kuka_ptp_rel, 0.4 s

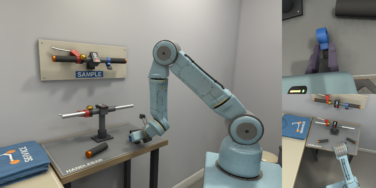R joints -5 43 -9 139 38 -60 -156, 530 -88 23, 71 -38 -60, -48 -88 -1, 19. Torso joints 528. Base. Camera 182 775 410, 35 -92 -16, -93 -36 2

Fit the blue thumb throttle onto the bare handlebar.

PTP_REL {A1 2.61, A2 -1.78, A3 -0.14, A4 0.49, A5 -3.48, A6 -1.69, A7 1.94}
GRIP(0.4)
